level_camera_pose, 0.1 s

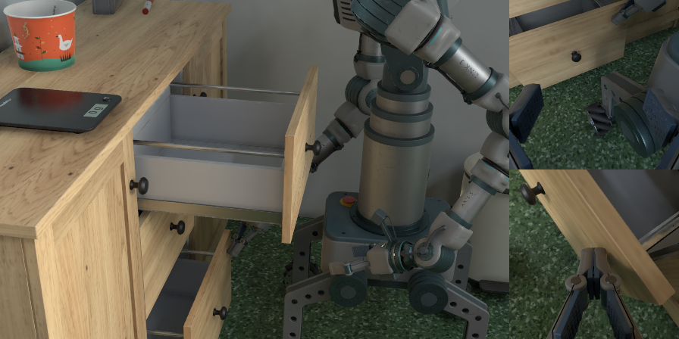R -43 1038 1575, -56 73 -39, -71 -17 69, 0. L 204 900 1332, -77 40 49, 58 12 81, 95. Base. Camera 1313, 1 45 89, 100 -1 0
R489760644444573461429483569000 L551725583423540549558512581095 B500500500

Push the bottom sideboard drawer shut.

R481759646443573462430482569000 L551725583423541549558512581095
